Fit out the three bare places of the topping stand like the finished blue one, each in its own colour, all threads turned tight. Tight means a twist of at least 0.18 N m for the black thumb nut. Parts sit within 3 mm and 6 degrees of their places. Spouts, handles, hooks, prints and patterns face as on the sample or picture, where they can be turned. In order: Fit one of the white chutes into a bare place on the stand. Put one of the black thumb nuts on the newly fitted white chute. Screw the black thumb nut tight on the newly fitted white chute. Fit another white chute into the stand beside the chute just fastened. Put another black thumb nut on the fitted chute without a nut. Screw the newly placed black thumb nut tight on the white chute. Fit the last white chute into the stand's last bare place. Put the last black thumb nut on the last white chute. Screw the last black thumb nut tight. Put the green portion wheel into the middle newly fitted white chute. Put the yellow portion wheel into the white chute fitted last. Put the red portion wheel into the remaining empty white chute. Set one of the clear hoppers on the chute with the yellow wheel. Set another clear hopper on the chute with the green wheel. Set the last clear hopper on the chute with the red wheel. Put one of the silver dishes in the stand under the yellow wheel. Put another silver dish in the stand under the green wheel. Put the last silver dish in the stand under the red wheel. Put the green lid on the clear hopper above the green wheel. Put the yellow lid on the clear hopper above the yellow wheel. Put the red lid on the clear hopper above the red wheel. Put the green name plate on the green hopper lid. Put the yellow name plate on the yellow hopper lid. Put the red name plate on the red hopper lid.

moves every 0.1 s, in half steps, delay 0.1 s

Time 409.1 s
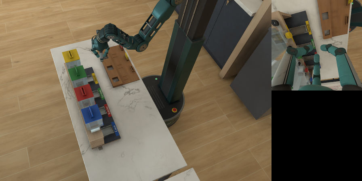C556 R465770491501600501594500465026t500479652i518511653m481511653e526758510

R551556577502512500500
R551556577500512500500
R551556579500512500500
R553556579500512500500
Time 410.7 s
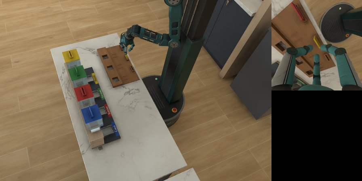C556 R502814545501600500580500440026t500479652i518511653m481511653e580766529

hold
hold
hold
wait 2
R498518500
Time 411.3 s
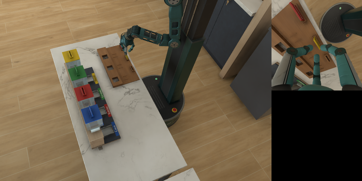C556 R501814545501600500579500439026t500479652i518511653m481511653e580766529

R498538500500500502500
R498546502
R500542502
R500534500
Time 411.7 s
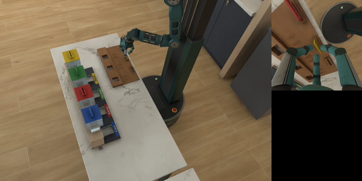C556 R501823545500600500579500439026t500479652i518511653m481511653e581766529

R500524500
R500512500
hold
hold
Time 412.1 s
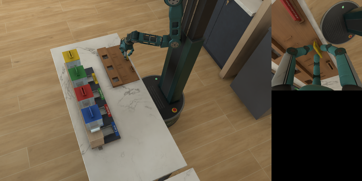C556 R501826545500600500579500439026t500479652i518511653m481511653e581766529

Rt500503500i497498500m503498500
Rt500505500i495497500m505497500
Rt500505500
Rt500505500i495497500m505497500
Rt500505500i495497500m505497500
Rt500505500i495497500m505497500
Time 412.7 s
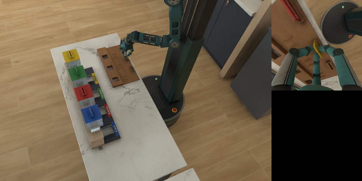C556 R501826545500600500579500439014t500485653i513508653m487508653e581766529

Rt500505500i495497500m505497500
Rt500501500i499499499m505497499
Rm506497499
Rt500502499i495497498m503498498
